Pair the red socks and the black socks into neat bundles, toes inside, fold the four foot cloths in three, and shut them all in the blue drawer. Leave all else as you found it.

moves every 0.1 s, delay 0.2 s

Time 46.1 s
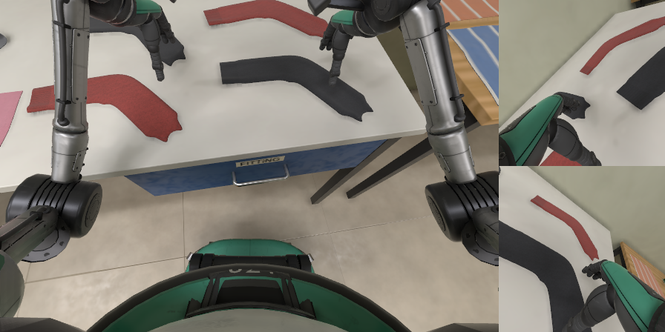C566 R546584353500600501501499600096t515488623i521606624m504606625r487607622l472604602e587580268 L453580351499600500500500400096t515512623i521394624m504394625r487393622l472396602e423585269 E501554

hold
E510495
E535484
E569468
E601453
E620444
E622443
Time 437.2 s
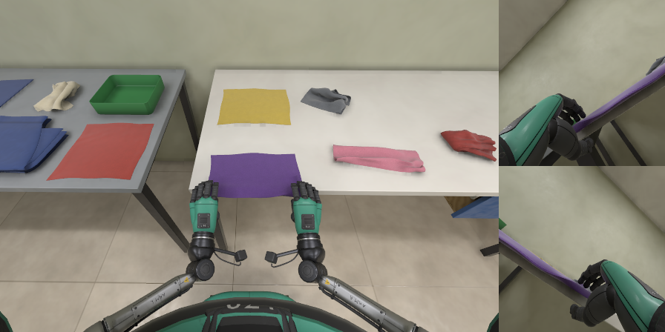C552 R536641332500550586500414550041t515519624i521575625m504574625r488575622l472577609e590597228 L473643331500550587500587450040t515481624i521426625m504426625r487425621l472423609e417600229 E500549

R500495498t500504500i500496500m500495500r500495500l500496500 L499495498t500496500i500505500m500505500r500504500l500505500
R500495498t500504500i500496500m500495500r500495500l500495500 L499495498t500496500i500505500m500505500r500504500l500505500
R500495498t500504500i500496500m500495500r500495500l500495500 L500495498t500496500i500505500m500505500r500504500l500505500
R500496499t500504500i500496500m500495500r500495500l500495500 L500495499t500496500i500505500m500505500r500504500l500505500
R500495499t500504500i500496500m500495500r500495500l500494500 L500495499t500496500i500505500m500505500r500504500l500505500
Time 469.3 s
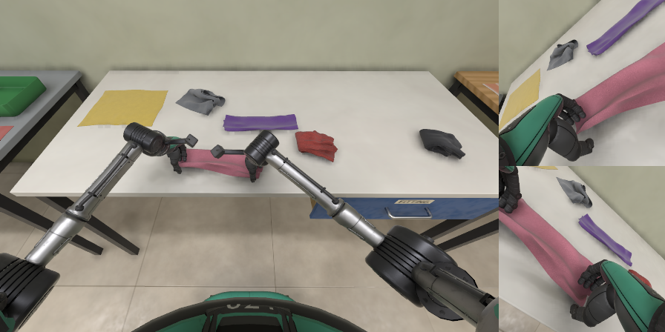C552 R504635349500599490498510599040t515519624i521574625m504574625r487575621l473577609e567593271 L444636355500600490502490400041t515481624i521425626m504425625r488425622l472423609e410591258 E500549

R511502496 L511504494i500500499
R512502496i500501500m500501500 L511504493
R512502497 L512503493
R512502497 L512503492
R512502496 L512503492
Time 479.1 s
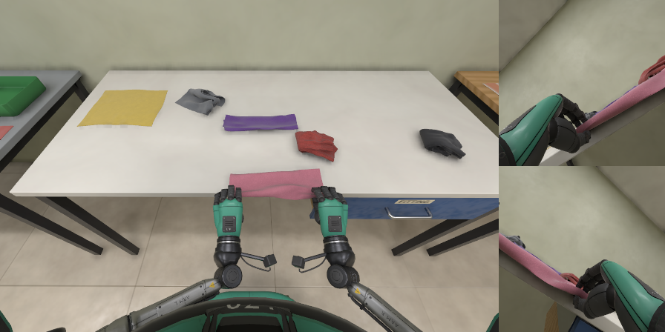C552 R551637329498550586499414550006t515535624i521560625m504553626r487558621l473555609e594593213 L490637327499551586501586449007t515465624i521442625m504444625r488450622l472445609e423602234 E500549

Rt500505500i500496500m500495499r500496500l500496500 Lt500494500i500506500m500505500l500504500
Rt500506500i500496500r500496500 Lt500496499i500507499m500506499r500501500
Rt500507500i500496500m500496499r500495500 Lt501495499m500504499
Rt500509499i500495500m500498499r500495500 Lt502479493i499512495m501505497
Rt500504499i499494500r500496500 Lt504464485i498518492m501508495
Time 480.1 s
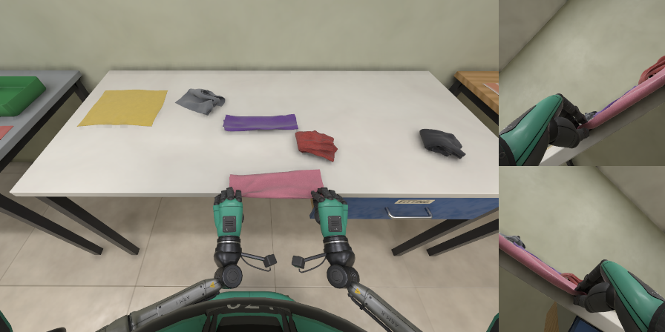C552 R551637329498550586499414550000t514536626i521550625m503550626r487547621l472549609e594593214 L490637327499550586501586450000t514461625i520447626m501449626r488453621l472451609e423602234 E500549

Rt506547476m502487493 Li498523489m502513493
hold
hold
hold
hold
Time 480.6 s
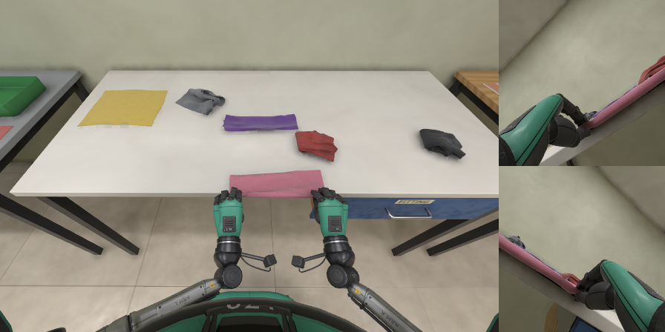C552 R551637329498550586499413550000t515542625i522553626m502550626r487547621l472549609e594593214 L490637327499550586501586450000t517461625i522447626m509448627r488453621l472451609e423602234 E500549

R500498501499500501500t505541477 L500498501499500500500
R500496501497500501500e497499494 L500496501497500500500
R500494501496500500500 L499494501496500500500
R500493501495500500500 L499493502496500500500
R500492503495500500500 L499492503495500500500
R501491503495501500500 L500491503494500500500
R500490504494501500500 L500491504494500500500
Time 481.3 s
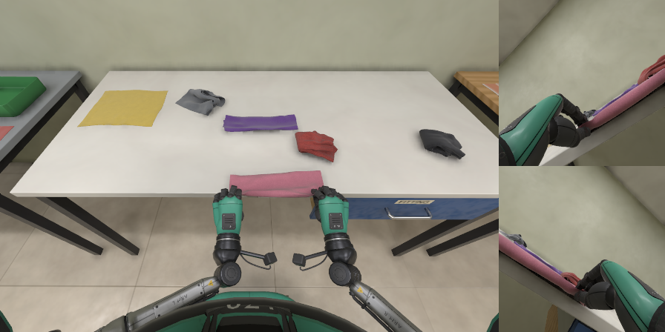C552 R551635329498556583499417556000t515542625i522553626m503549626r487547621l472549609e593592210 L490635328499555583501583445000t517461625i522447626m509448627r488453621l472451609e421602233 E500549

R500489504493500500500 L499490504494499500500
R500489505493500500500 L499489505494500500500
R500487506494500500500 L500488506494500500500
R499486508495500500500 L500488507494500500500
R499485510495500500500 L499487509494500500500
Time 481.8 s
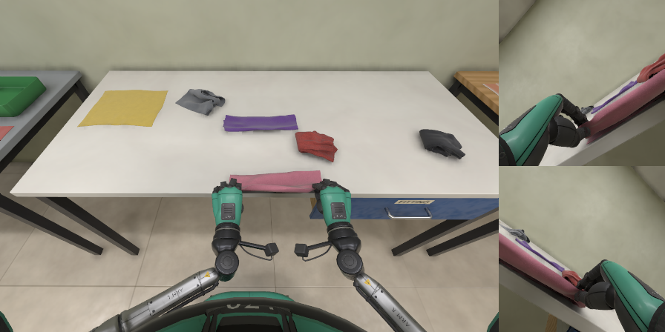C552 R551629332499566575499425566000t515542625i522554626m503549626r487547621l472549609e588593206 L490630330499565576501576435000t517461625i522447626m509448627r488453621l472451609e420601233 E500549

R498484513494500500500 L498486512494500500500
R498484515494499499500 L497485514494500500500
R497484516494499499500 L496484516493500500500
R496484516493500500500 L496484517493500500500e498499514
R496483516493500500500 L495484516494500500500
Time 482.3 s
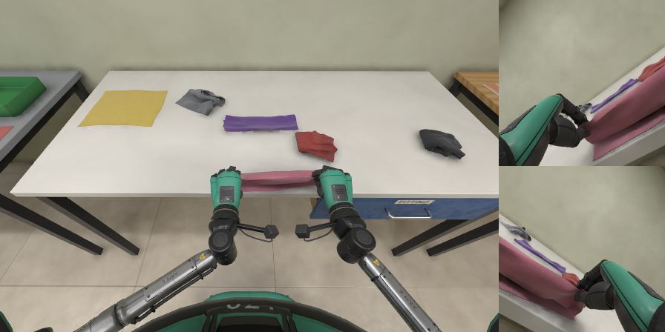C552 R549621338499573568498431573000t515542625i522554626m503549626r487547621l472549609e592594213 L489623336499574568501568426000t517461625i522447626m509448627r488453621l472451609e421601235 E500549

R495483515493500500500 L494484515494500500500
R495483513493500500500 L495483512493500500500
R495483511493500500500 L495483510493500500500
R495484508494500500500 L494484508495500500500
R493484505495500500500 L493485506496500500500
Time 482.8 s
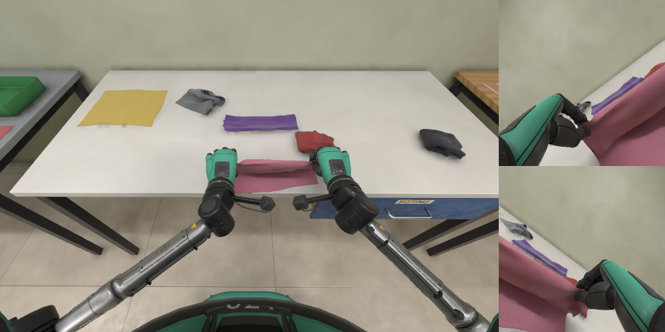C552 R547614345499580560499440580000t515542625i522554626m503549626r487547621l472549609e599592228 L487616342499580559501559420000t517461625i522447626m509448627r488453621l472451609e420600243 E500549

R492484504496500500500 L492486505496500500500
R491484504497500500500 L490486505496500500500
R490485504497500500500 L489486504496500500500
R489485504497500500500 L489486504497500500500
R488486504497500500500 L488487504497500500500e491494508
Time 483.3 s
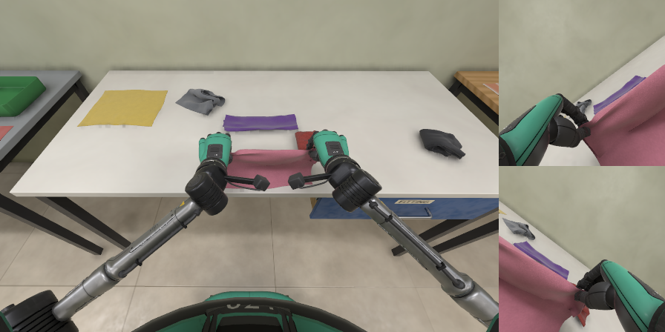C552 R543606347499585553499447585000t515542625i522554626m503549626r487547621l472549609e599592237 L483608345499585553501553415000t517461625i522447626m509448627r488453621l472451609e418598247 E500549

R487487503497500500500 L487487503497500500500e490493508
R487487503497499500500 L487487503497500500500
R487487502497499500500 L487489502497500500500
R487488501497500500500 L487489502497500500500
R488488501497500500500e491501516 L487489502497500500500
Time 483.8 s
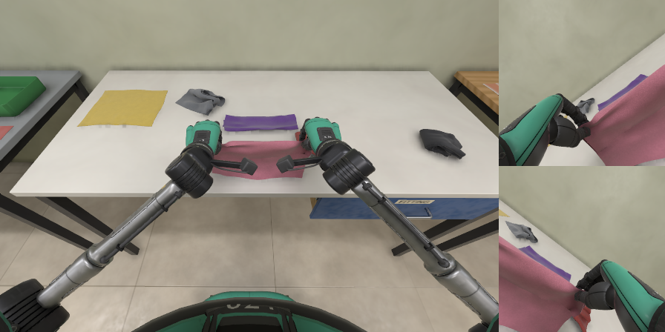C552 R536599349499588548498452587000t515543625i522554626m503549626r487547621l472549609e594593245 L476602347499588548501548412000t517461625i522447626m509448627r488453621l472451609e414596250 E500549

R488489501497500500500e492500516 L487490502
R488491501 L488491501498500500500
R489492501498500500500 L489492500498500500500
R490492500498500500500 L490493500498500500500
R491492500 L491494500498500500500
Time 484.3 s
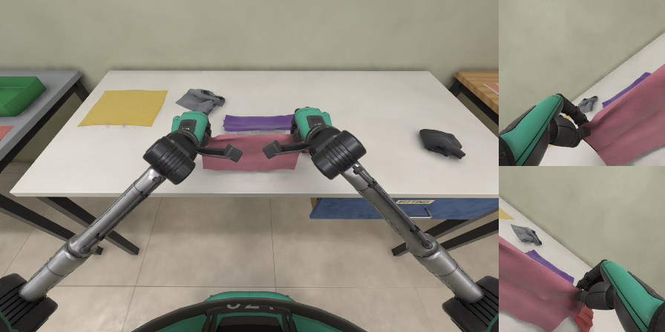C552 R530594349499590544498456590000t515543625i522554626m503549626r487547621l472549609e589594253 L470597347499590544501544410000t517461625i522447626m509448627r488453621l472451609e410593251 E500549

R493494500499500500500 L492494501
R496497500499500500500
R499499500
hold
hold
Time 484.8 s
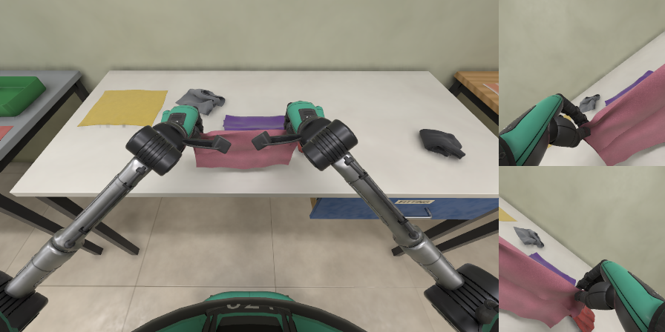C552 R526591349499591542498458591000t515543625i522554626m503549626r487547621l472549609e586595256 L466594348499591542501542409000t517461625i522447626m509448627r488453621l472451609e408592251 E500549

hold
hold
hold
hold
hold
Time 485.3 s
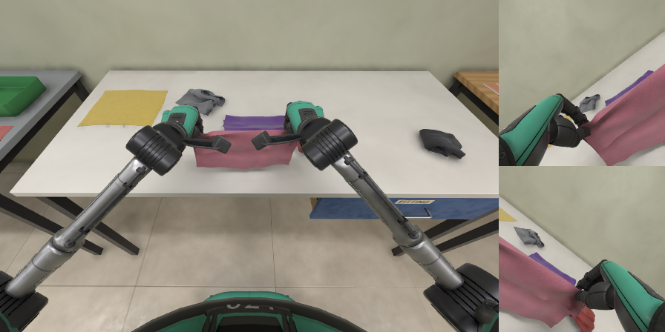C552 R526591349499591542498458591000t515543625i522554626m503549626r487547621l472549609e586595256 L466594348499591542501542409000t517461625i522447626m509448627r488453621l472451609e408592251 E500549

hold
hold
hold
hold
R503500498 L502499497
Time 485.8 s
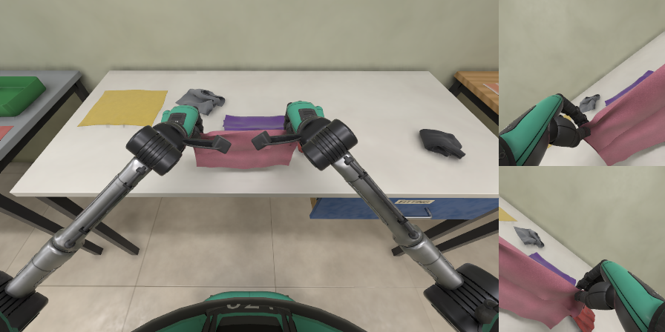C552 R526591349499591542498458591000t515543625i522554626m503549626r487547621l472549609e586595256 L466594348499591542501542409000t517461625i522447626m509448627r488453621l472451609e408592251 E500549

R505500496 L504499495
R507499494 L507499494
R508498493 L508498493
R508499492 L508498493
R508500492 L508498492
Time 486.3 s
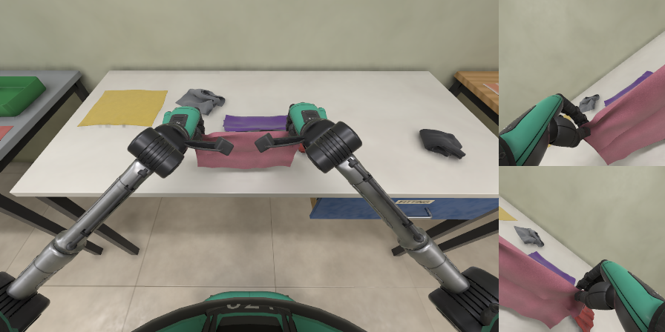C552 R529591347499591542498458591000t515543625i522554626m503549626r487547621l472549609e588594253 L469594345499591542501542409000t517461625i522447626m509448627r488453621l472451609e409593251 E500549

R509500492 L509499492
R511500492 L510499492
R511500492 L510499492
R511500491 L511498492
R512500492 L511499492
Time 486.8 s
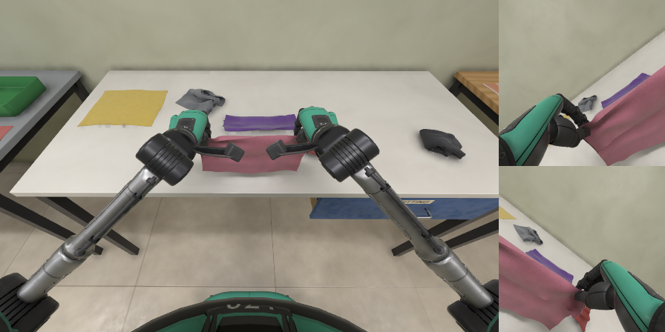C552 R534591343499591542498458591000t515543625i522554626m503549626r487547621l472549609e594593248 L474593341499591542501542409000t517461625i522447626m509448627r488453621l472451609e412594251 E500549

R511500492 L511499493e506502504
R512500493 L512500493e507502504
R512500494 L512499494e509503504
R513500495 L513499495e510503503
R512500495 L512499496e510502504
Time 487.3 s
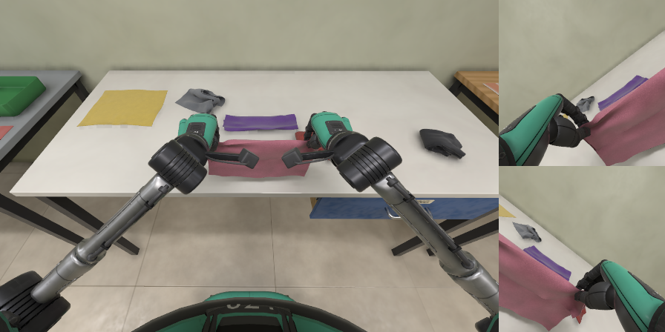C552 R539591339499591542498458591000t515543625i522554626m503549626r487547621l472549609e599590242 L479593338499591542501542409000t517461625i522447626m509448627r488453621l472451609e416596252 E500549

R512500496 L512500497
R513501498 L512500497
R513504499 L514503498
R514507500e512490491 L514505500
R512510500 L512509500
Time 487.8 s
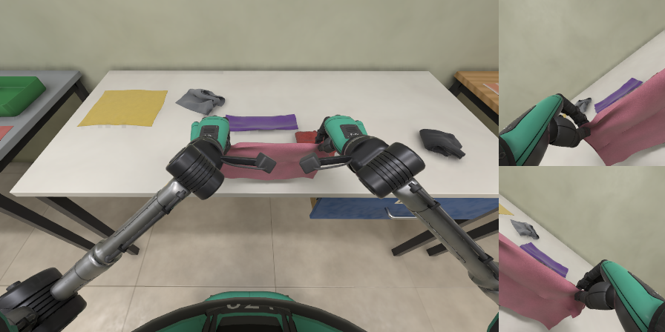C552 R546591337499591542498458591000t515543625i522554626m503549626r487547621l472549609e605587237 L486593336499591542501542409000t517461625i522447626m509448627r488453621l472451609e421597254 E500549

R509513500 L509511500
R505513500 L505513500
R501513501 L501512502
R500513502 L499511503
R500512504 L499511504
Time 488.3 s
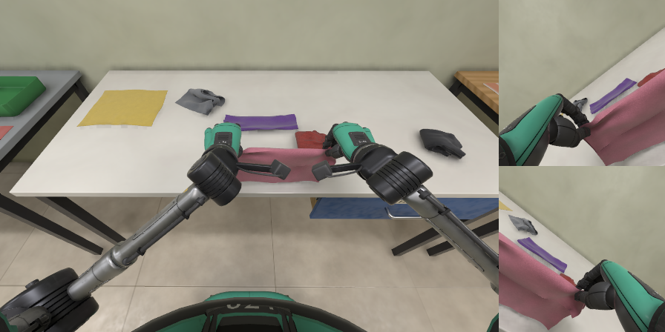C552 R550598338499591542498458591000t515543625i522554626m503549626r487547621l472549609e607585233 L491599337499591542501542409000t517461625i522447626m509448627r488453621l472451609e424599253 E500549

R500512506 L500511505
R500512507 L500511506
R500511507 L500511508
R500511508 L499511509
R500511509 L500510510
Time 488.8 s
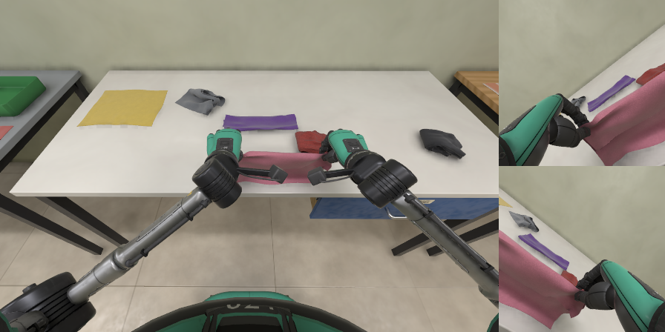C552 R550605341499591542498458591000t515543625i522554626m503549626r487547621l472549609e605587233 L490605339499591542501542409000t517461625i522447626m509448627r488453621l472451609e423599252 E500549

R500511510 L500510510
R500511511 L500510511
R500510512 L499510511e499498505
R500510512 L499509512e500497506
R499509512 L499509512e501498505
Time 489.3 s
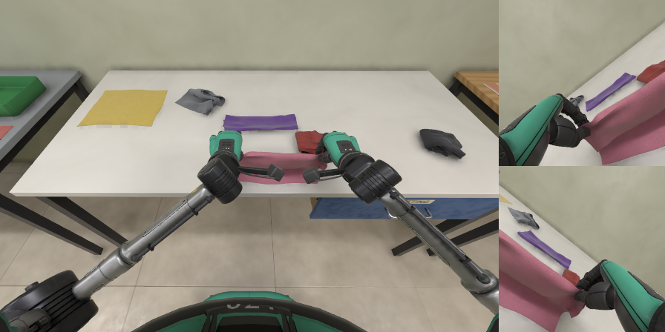C552 R550610346499591542498458591000t515543625i522554626m503549626r487547621l472549609e602589236 L490610344499591542501542409000t517461625i522447626m509448627r488453621l472451609e424598254 E500549

R499509512 L500509512
R500509512 L500509512
R500508512 L500508512
R500508512 L500507512
R500507512 L500507512
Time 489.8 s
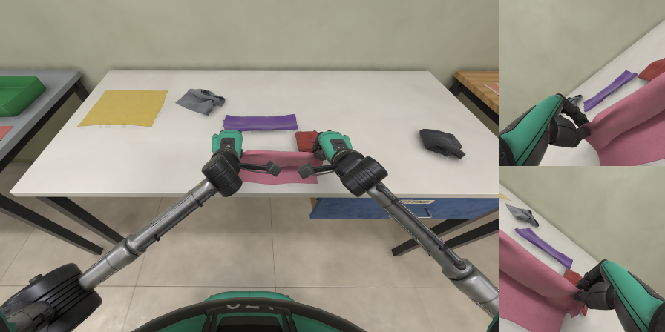C552 R550615352499591542498458591000t515543625i522554626m503549626r487547621l472549609e599591240 L490615351499591542501542409000t517461625i522447626m509448627r488453621l472451609e425598256 E500549

R500506511 L499507511
R500506510 L500506510
R500506509 L500505509
R500504509 L500504509
R500503507 L500504508
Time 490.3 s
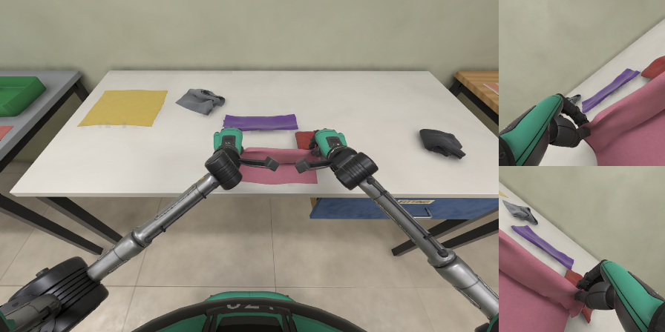C552 R550619358499591542498458591000t515543625i522554626m503549626r487547621l472549609e596592243 L490619357499591542501542409000t517461625i522447626m509448627r488453621l472451609e427597259 E500549

R500503504
L500501501
R500499500
hold
hold
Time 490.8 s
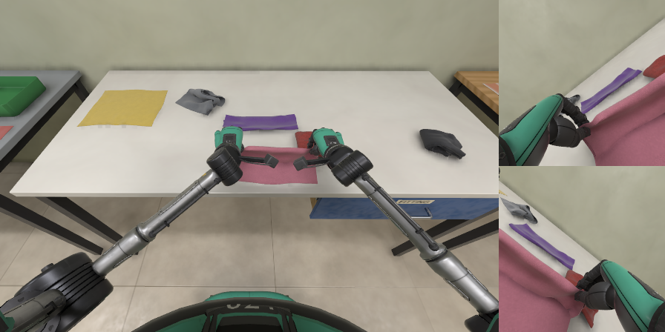C552 R550621361499591542498458591000t515543625i522554626m503549626r487547621l472549609e595593245 L490620359499591542501542409000t517461625i522447626m509448627r488453621l472451609e428597260 E500549

hold
hold
L499499499
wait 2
L500500500
hold
R500500499 L500500499
R500500497501500500500 L500500497501500500500
R500500495502500500500 L500500495502500500500
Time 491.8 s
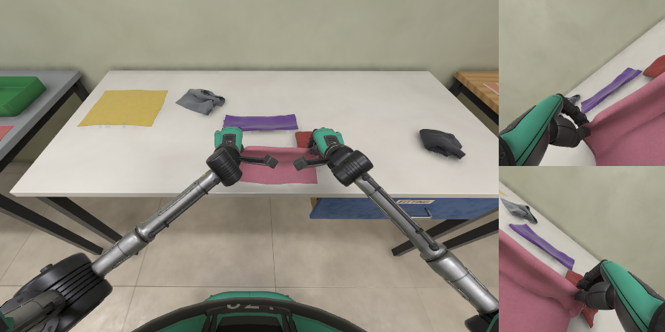C552 R550620361499591542498458591000t515543625i522554626m503549626r487547621l472549609e595593245 L490620359499591542501542409000t517461625i522447626m509448627r488453621l472451609e428597259 E500549

R500500493503500500500 L499500494503500500500
R499501492503500500500 L499500494503500500500
R499502492504500501500 L499501493503500500500
R499502492504500501500e500501489 L499502493504500500500
R499502492504500500500 L499502492504500500500
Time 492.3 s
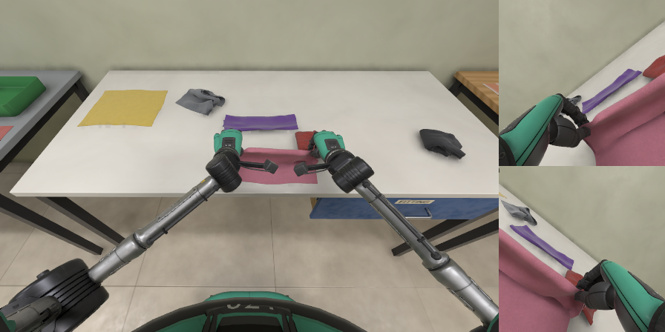C552 R550621358499589546498454589000t515543625i522554626m503549626r487547621l472549609e595594240 L490620357499589546501546411000t517461625i522447626m509448627r488453621l472451609e426598256 E500549

R499503492504500500500 L499502492504500500500
R500505491504500500500 L499504492505500500500
R499506491505500500500 L499507492505500500500
R499507491505501500500 L499508492504500500500e495501492
R499508492505501500500 L498509492504499500500e496501493
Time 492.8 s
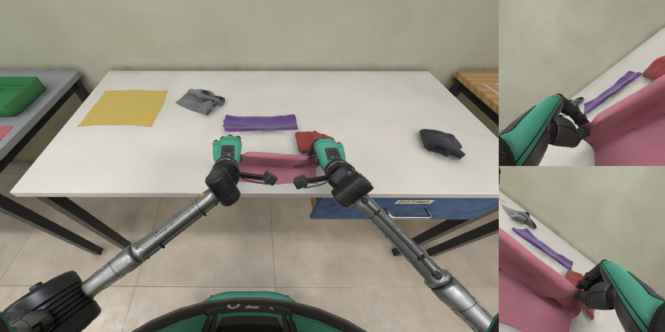C552 R549623353499584554498446584000t515543625i522554626m503549626r487547621l472549609e593595233 L489622352499584554501554416000t517461625i522447626m509448627r488453621l472451609e425600251 E500549

R499508492505500500500 L499510492505499500500
R500508492505500500500 L500511492505500500500
R500508492504500500500 L500510491505500501500
R499508492504500500500 L499509492505500501500
R500508492505500500500 L499509493505500500500
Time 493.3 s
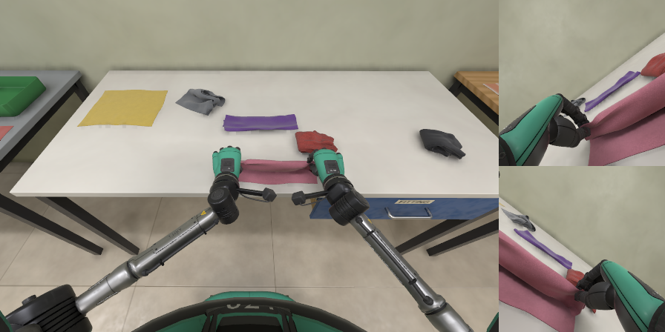C552 R549627350499580560499440580000t515543625i522554626m503549626r487547621l472549609e587598224 L489627349499580560502560420000t517461625i522447626m509448627r488453621l472451609e423600246 E500549

R500507492505500500500 L499508493505500500500
R500506493505500500500 L499507493504500500500
R500506494505500500500 L499507494504500500500
R499507494504500500500 L500507495504500500500
R500505495504501501500e475503488 L500506495504500500500
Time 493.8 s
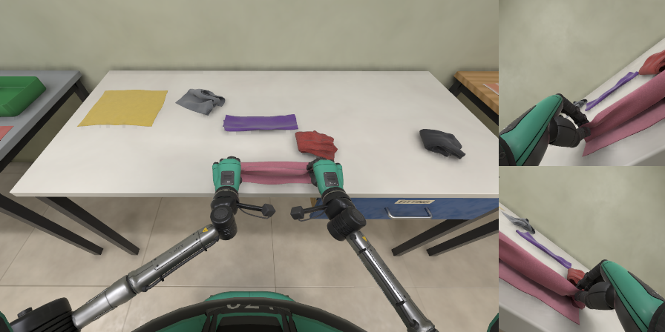C552 R549630346499575566498434575000t515543625i522554626m503549626r487547621l472549609e577601215 L489631345499575566501566425000t517461625i522447626m509448627r488453621l472451609e423601243 E500549

R500505495504501500500e476503490 L500505495504500500500
R500504496503500500500e474502491 L500505496503500500500
R500504497502500500500e473502492 L500504496502500500500
R500502498502500500500e478501495 L500502498
Re489500497 L499502499501500500500
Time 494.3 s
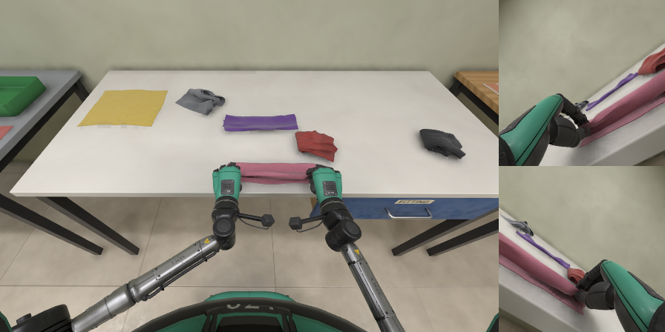C552 R549633343499571571499429571000t515543625i522554626m503549626r487547621l472549609e564602210 L489634343499570571501571430000t517461625i522447626m509448627r488453621l472451609e423601241 E500549

hold
hold
hold
R500499499t505536481i497479490m502490494r500502500l499502500 L500499499t503464481i497520491m496512493r500498501l500499500
R500498499t502516492i499493496m501502497r500509501l498510501 L500499498t500483492i499506496m496501498r499492501l499493501
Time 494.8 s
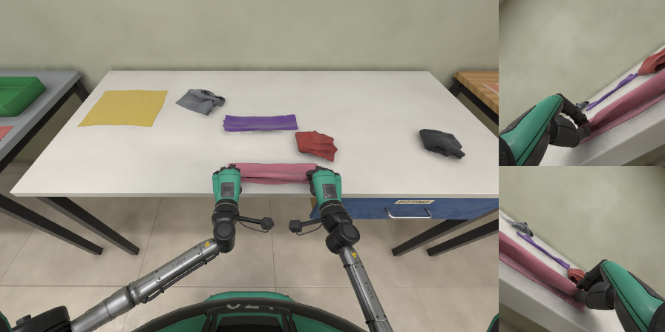C552 R549634343499570572499428570000t515543625i522554626m503549626r487547621l472549609e561602209 L489634343499570572501572430000t517461625i522447626m509448627r488453621l472451609e423601241 E500549

R500498498t500491499i499511500m502515499r500520502l499516501 L500499498t499507499i499489500m498489499r499482501l499482501
R500498498t500481500i499513499m502518500r500516501l500517500 L500498498t499516500i500482501m501483499r500481500l500483500
R500498498t500478500i498515499m502516500r501508499l501510499 L500497497t499519501i499484500m500485499
R500497498t500487500i499508499m501508500r500506499l501507499 L500498497t500511501i500493499r501493499l501493499
R500497498t500496500i500503500m500502500 L500498497t500503500i500500499m500498500
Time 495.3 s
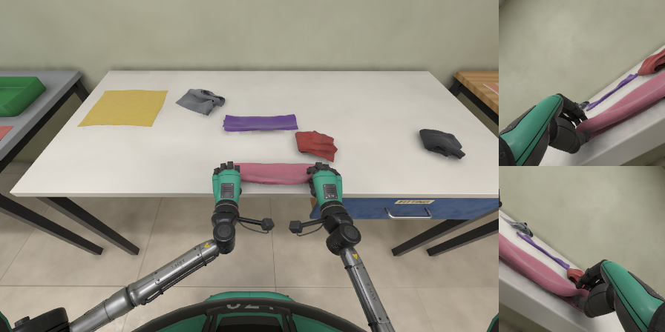C552 R549633342499570572499428570025t515528624i521567625m504567625r488565622l472568610e563602208 L489633341499570572501572430026t515473624i521431626m504433625r487433622l472433610e422601240 E500549

L500498497
R500499499t500501500i500499500
Ri500499500
hold
hold
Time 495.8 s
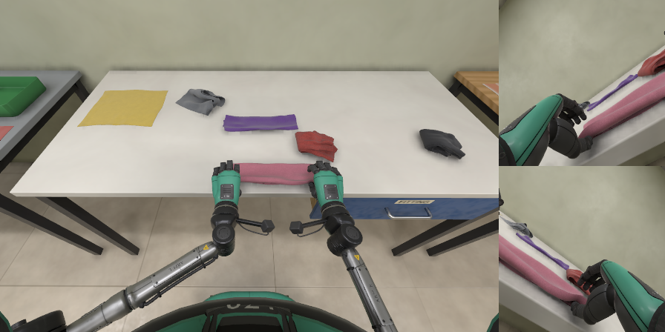C552 R549632341499570572499428570030t515524624i521569625m504569625r487570622l472571609e564601208 L489633340499570572501572430030t515476624i521431625m504431625r488430621l473428609e422601239 E500549

R500497494 L500497493
R500494488 L500494487499500500500
R500490485498500500500 L500491485497500500500
R501488486495500500500 L498489486495500500500
R501486488491500500500 L497486489491500500500
R500485491488500500500 L497484492488500500500
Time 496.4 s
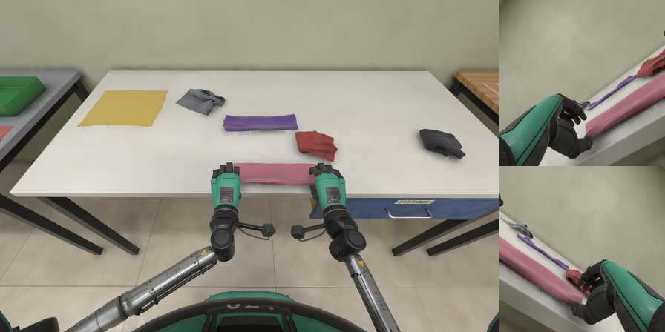C552 R549629337499571571499429571030t515524624i521569625m504569625r487570622l472571609e575598205 L489630335499572570501570428030t515476624i521431625m504431625r488430621l473428609e420601236 E500549

R499484493487500500500 L497483495488500500500
R499484495487500500500 L496483496489500500500
R500485498489499500500 L496485498490500500500
R500487499492499500500 L497488499492500500500
R500492500496500500500 L499493500
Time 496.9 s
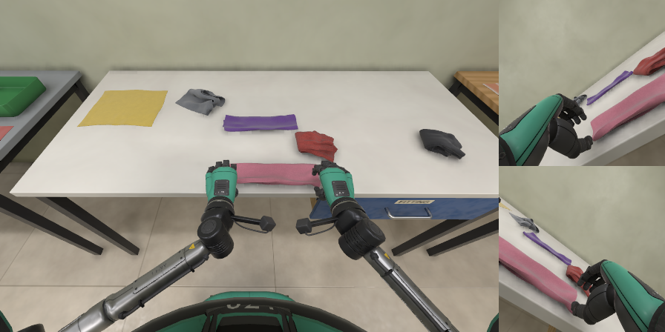C552 R549622332499584555499445584030t515524624i521569625m504569625r487570622l472571609e597591214 L487622331499584555502555416030t515476624i521431625m504431625r488430621l473428609e418600236 E500549

R499497500498500500500 L500496500498500500500
L500499500
L500500500500500500500
hold
B503505500
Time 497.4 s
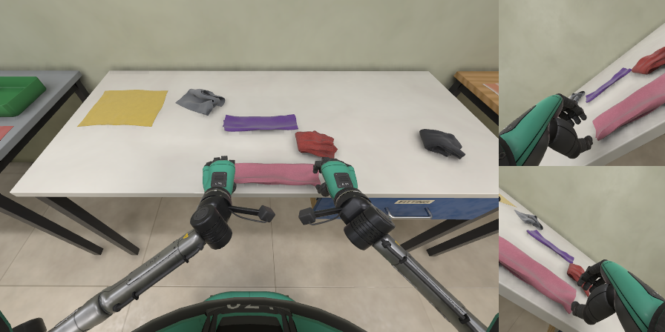C552 R549619332499587550498450587030t515524624i521569625m504569625r487570622l472571609e599590217 L486620331499587550501550413030t515476624i521431625m504431625r488430621l473428609e418600237 E500549

B510513500
B518522501
B525531501
B531539501
B536544501
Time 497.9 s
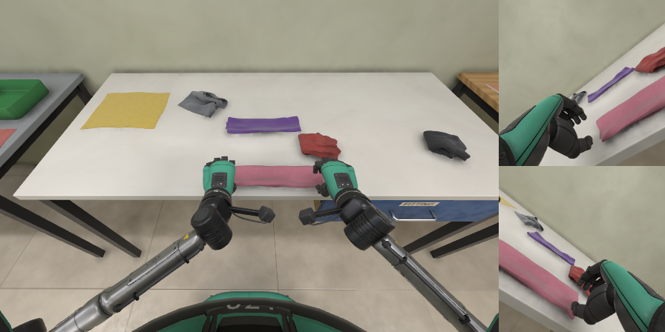C552 R549619332499587550499450587030t515524624i521569625m504569625r487570622l472571609e597590219 L486620331499587550501550413030t515476624i521431625m504431625r488430621l473428609e415600239 E500549

B540548502
B542551502
B542553501
B542552501
B540549502
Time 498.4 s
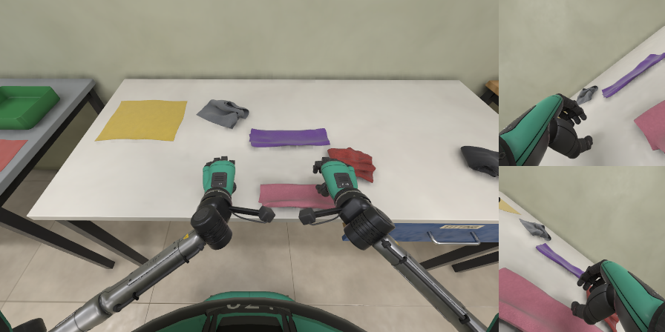C552 R549619332499587550499450587030t515524624i521569625m504569625r487570622l472571609e596590219 L486620331499587550501550413030t515476624i521431625m504431625r488430621l473428609e415600239 E500549

B536545502
B531539501
R502499498 B526531501
B519522501
B511514500
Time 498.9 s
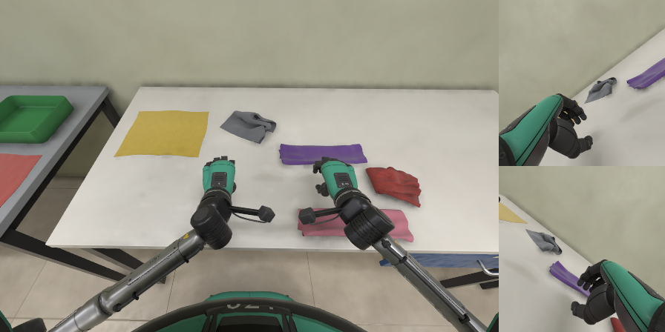C552 R549619332499587549498451587030t515524624i521569625m504569625r487570622l472571609e599590217 L487620331499587549502549413030t515476624i521431625m504431625r488430621l473428609e417600237 E500549

hold
hold
hold
hold
hold
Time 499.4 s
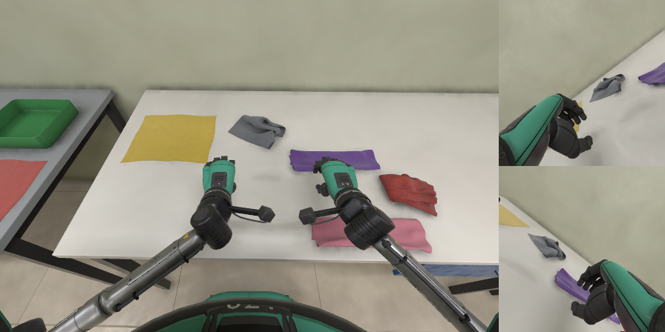C552 R549619332499587550499450587030t515524624i521569625m504569625r487570622l472571609e599590217 L486620331499587550501550413030t515476624i521431625m504431625r488430621l473428609e418600237 E500549

hold
hold
hold
hold
hold
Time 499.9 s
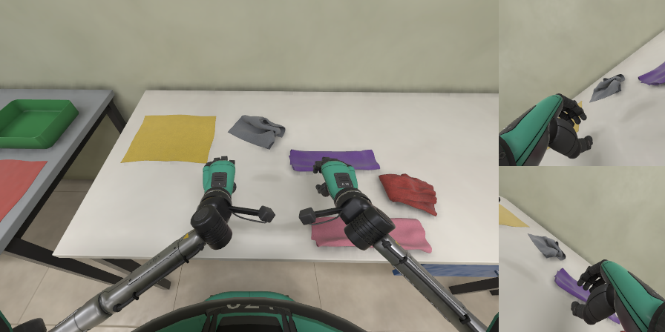C552 R549619332499587550499450587030t515524624i521569625m504569625r487570622l472571609e600590216 L486620331499587550501550413030t515476624i521431625m504431625r488430621l473428609e418600237 E500549

hold
B504494500
B512482500
B521470499
B526463499
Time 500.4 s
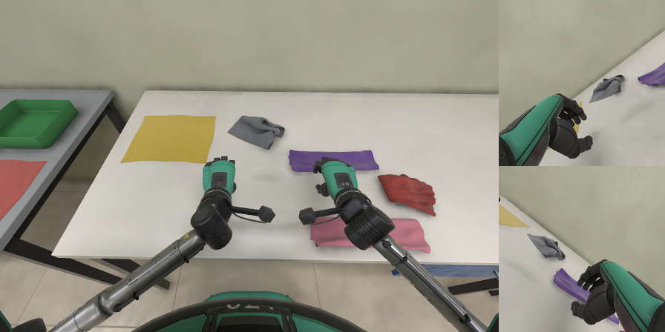C552 R550618332500587550498450587030t515524624i521569625m504569625r487570622l472571609e602590218 L487620332500587550502550413030t515476624i521431625m504431625r488430621l473428609e420600238 E500549

B526463499
B520470500
B511484500
hold
hold
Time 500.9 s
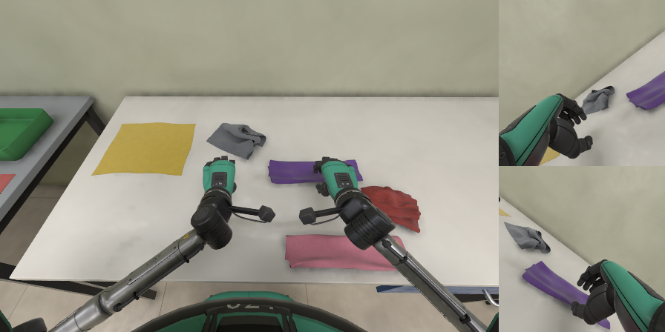C552 R548620331498587549499451587030t515524624i521569625m504569625r487570622l472571609e597589215 L486620330498587549501549413030t515476624i521431625m504431625r488430621l473428609e416600235 E500549

hold
hold
hold
hold
hold
